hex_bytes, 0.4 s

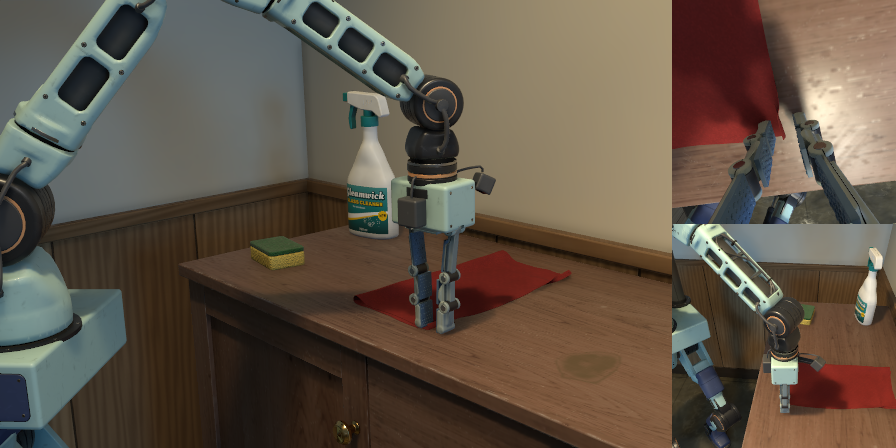R 113 406 1145, 0 100 1, 69 1 -73, 24. Camera 429, -1 24 97, 100 5 0

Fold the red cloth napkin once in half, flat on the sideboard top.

7FE7F5803800800800E20
